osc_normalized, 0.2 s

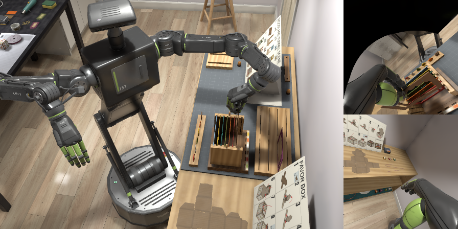R 373 -343 383, 0 0 -100, 100 0 0, 96, tips 15 -12 123, 21 106 124, 4 106 125, -13 107 122, -28 104 102. L 486 273 287, 12 -8 -99, 69 73 2, 0, tips 15 -39 125, 24 -52 126, 6 -53 126, -10 -42 59, -22 -41 54. Base. Camera 1189 -407 1332, -59 32 -74, 54 84 -7

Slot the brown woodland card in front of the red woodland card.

[0.000, 0.000, 0.000, 0.000, 0.000, 0.000, -1.00, 0.000, 0.000, 0.000, 0.000, 0.000, 0.000, 0.000, 0.000, 0.000, 0.000, 0.000, 0.000, 0.000, 0.000, 0.000, 0.001, -0.003, -0.019, -0.001, 0.002, 0.011, 1.00, -0.006, -0.001, -0.005, 0.000, 0.000, 0.000, 0.000, 0.000, 0.000, 0.000, 0.000, 0.000, 0.000, 0.000, 0.000, 0.000, 0.000, 0.000]
